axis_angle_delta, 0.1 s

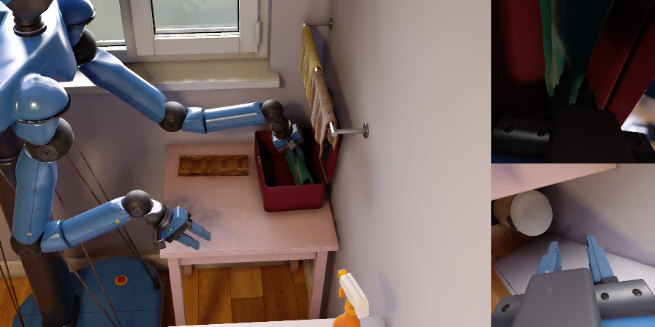R 424 -198 140, 73 0 -68, 68 1 73, 39. L 753 195 102, 44 3 -90, 90 5 44, 14. Base. Camera 495 -1392 1468, 4 75 -66, 100 -5 0

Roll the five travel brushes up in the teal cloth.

right position: 0.0 0.0 0.0
left position: -0.2 -0.1 -0.9; rotation: 0.14 0.43 -0.89 1.1; gripper: 0.7
base: 0.0 0.0 0.0
